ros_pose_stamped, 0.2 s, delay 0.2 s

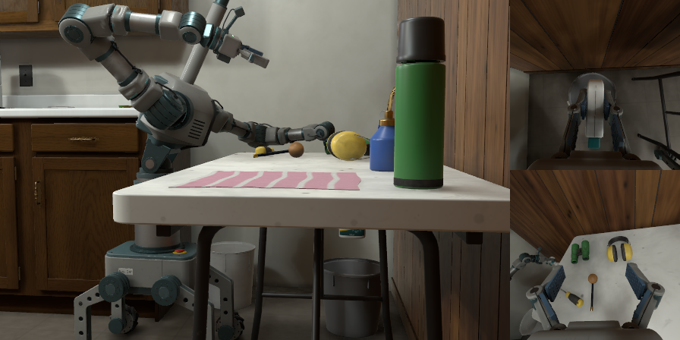R 447 -327 1018, 84 41 -37, 31 -90 -29, 96. L 690 390 631, 54 -2 -84, -4 -100 0, 24. Base. Camera 707 -1889 842, -18 98 -8, 98 18 0
right_pose: {position: {x: 0.4471, y: -0.3269, z: 1.0185}, orientation: {x: -0.825, y: -0.055, z: -0.520, w: 0.213}}
right_gripper: {position: 0.0960}
left_pose: {position: {x: 0.6901, y: 0.3897, z: 0.6308}, orientation: {x: 0.959, y: -0.018, z: 0.283, w: 0.007}}
left_gripper: {position: 0.0236}
base: {forward: 0.0000, left: 0.0000, turn_left: 0.000}

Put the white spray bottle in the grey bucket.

right_pose: {position: {x: 0.4469, y: -0.3273, z: 1.0179}, orientation: {x: -0.825, y: -0.056, z: -0.521, w: 0.214}}
left_pose: {position: {x: 0.6897, y: 0.3897, z: 0.6044}, orientation: {x: 0.959, y: -0.018, z: 0.283, w: 0.007}}
left_gripper: {position: 0.0012}
